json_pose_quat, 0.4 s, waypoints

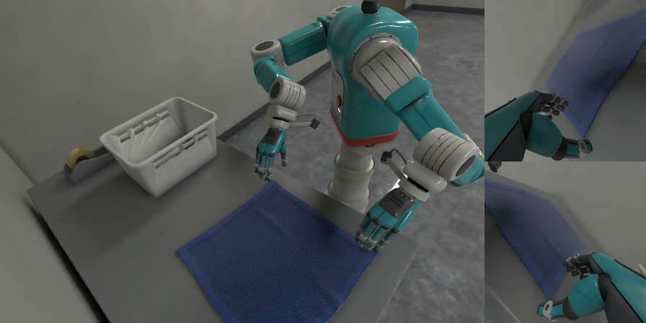R 261 202 47, -5 17 -98, 65 75 10, 52, tips 10 0 82, 14 62 82, 3 62 83, -8 62 80, -19 62 71. L 119 377 48, 8 -2 -100, -87 -49 -6, 49, tips 10 -1 82, 14 -60 83, 2 -60 82, -8 -61 80, -18 -59 72. Camera 301 655 476, 5 -75 -65, -99 3 -11
{"right": {"position": [0.261, 0.202, 0.047], "rotation": [0.052, -0.345, -0.934, -0.073], "gripper": 0.052, "thumb": [0.010, 0.000, 0.082], "index": [0.014, 0.062, 0.082], "middle": [0.003, 0.062, 0.083], "ring": [-0.008, 0.062, 0.080], "little": [-0.019, 0.062, 0.071]}, "left": {"position": [0.119, 0.377, 0.048], "rotation": [0.012, -0.863, 0.503, -0.042], "gripper": 0.049, "thumb": [0.010, -0.001, 0.082], "index": [0.014, -0.060, 0.083], "middle": [0.002, -0.060, 0.082], "ring": [-0.008, -0.061, 0.080], "little": [-0.018, -0.059, 0.072]}}

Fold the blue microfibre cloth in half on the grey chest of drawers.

{"right": {"position": [0.260, 0.202, 0.011], "rotation": [0.056, -0.349, -0.933, -0.072], "ring": [-0.008, 0.063, 0.080], "little": [-0.019, 0.063, 0.070]}, "left": {"position": [0.122, 0.376, 0.011], "rotation": [0.012, -0.867, 0.497, -0.039], "ring": [-0.008, -0.060, 0.080], "little": [-0.018, -0.060, 0.072]}}
